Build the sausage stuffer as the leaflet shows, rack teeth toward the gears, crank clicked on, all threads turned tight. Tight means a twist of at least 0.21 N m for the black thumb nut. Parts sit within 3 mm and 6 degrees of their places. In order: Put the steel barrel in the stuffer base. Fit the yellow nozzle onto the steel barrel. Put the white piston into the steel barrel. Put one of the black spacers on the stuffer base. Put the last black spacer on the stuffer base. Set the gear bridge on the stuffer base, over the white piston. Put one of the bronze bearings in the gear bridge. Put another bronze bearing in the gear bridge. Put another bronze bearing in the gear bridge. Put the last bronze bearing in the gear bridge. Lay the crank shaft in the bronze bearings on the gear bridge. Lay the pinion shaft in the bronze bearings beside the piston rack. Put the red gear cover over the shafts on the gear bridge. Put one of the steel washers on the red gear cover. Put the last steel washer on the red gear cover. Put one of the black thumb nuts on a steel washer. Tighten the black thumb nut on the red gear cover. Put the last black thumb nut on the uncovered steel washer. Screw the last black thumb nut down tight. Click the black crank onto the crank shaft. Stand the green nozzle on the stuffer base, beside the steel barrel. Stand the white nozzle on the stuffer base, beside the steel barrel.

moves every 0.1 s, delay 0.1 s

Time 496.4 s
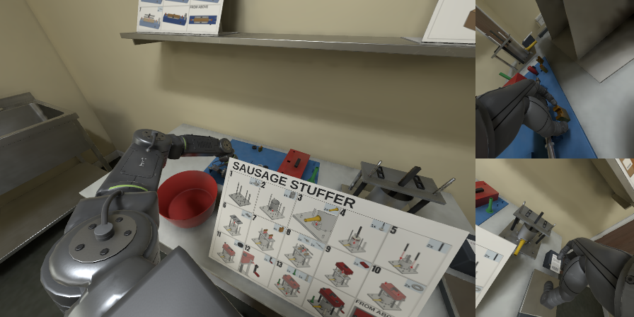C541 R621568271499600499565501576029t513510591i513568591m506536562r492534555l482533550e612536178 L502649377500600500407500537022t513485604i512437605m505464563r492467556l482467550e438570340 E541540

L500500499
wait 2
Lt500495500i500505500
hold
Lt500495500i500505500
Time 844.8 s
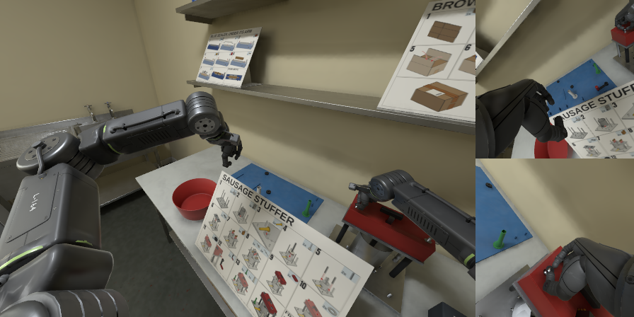C531 R612618359500600500550500587005t516525591i516547591m505537554r491535548l482535543e598571263 L495571359500600500450500414015t514480590i514441591m506463563r492466556l482467550e411546321 E530531

Rt499506497
Ri500498499
hold
hold
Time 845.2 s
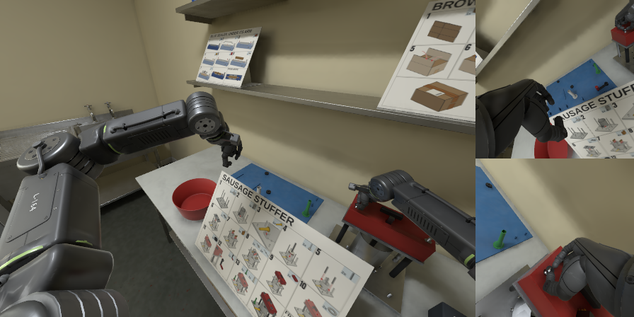C532 R611618359500600500550500587005t516525591i516547591m505537554r491535548l482535543e598571263 L495571359500600500450500414015t514480590i514441591m506463563r492466556l482467550e411546321 E530531

hold
R501500499
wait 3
R500500499
hold
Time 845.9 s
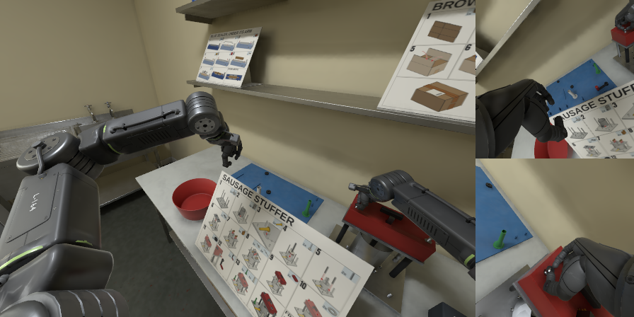C531 R612618359500600500550500587005t516525591i516547591m505537554r491535548l482535543e598571263 L495571359500600500450500414015t514480590i514441591m506463563r492466556l482467550e411546321 E530531

R500501498
hold
R501500498
R502500498
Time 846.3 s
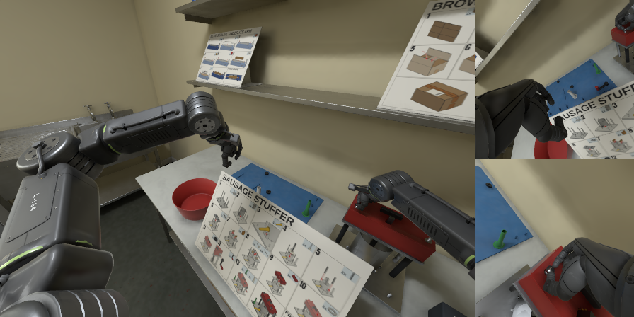C532 R611619359500600500550500587004t515525591i515547592m505537554r491535548l482535543e598571262 L495571359500600500450500414015t514480590i514441591m506463563r492466556l482467550e411546321 E530531

hold
R502500499
R501499500
R501499501
